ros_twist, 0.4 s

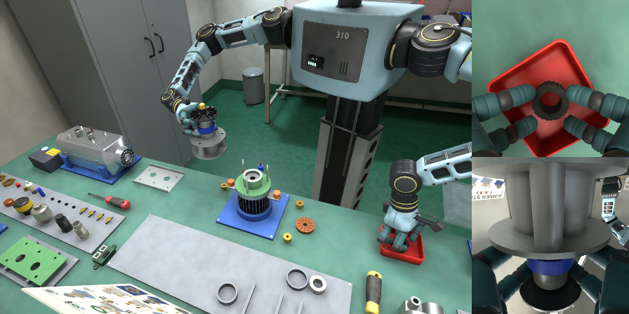R 461 -171 285, 10 99 0, -99 10 0, 41, tips 19 -29 130, 19 29 130, -19 25 130, -19 -26 130. L 233 363 17, 2 24 -97, 99 -10 0, 26, tips 19 21 109, 19 -21 108, -19 -20 108, -19 22 109. Base. Camera 825 423 693, -49 -62 -61, -75 66 -8

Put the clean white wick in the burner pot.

right_twist: {linear: {x: 0.000, y: 0.000, z: 0.000}, angular: {x: 0.00, y: 0.00, z: 0.00}}
right_gripper: {position: 0.026}
right_thumb: {thumb_x: 0.000, thumb_y: 0.000, thumb_z: 0.000}
right_index: {index_x: 0.000, index_y: 0.000, index_z: 0.000}
right_middle: {middle_x: 0.000, middle_y: 0.000, middle_z: 0.000}
right_ring: {ring_x: 0.000, ring_y: 0.000, ring_z: 0.000}
left_twist: {linear: {x: -0.001, y: 0.000, z: 0.018}, angular: {x: 0.00, y: 0.00, z: 0.00}}
left_gripper: {position: 0.035}
left_thumb: {thumb_x: 0.000, thumb_y: 0.010, thumb_z: 0.005}
left_index: {index_x: 0.000, index_y: -0.014, index_z: 0.005}
left_middle: {middle_x: 0.000, middle_y: -0.018, middle_z: 0.006}
left_ring: {ring_x: 0.000, ring_y: 0.012, ring_z: 0.004}
cmd_vel: {linear: {x: 0.000, y: 0.000}, angular: {z: 0.000}}
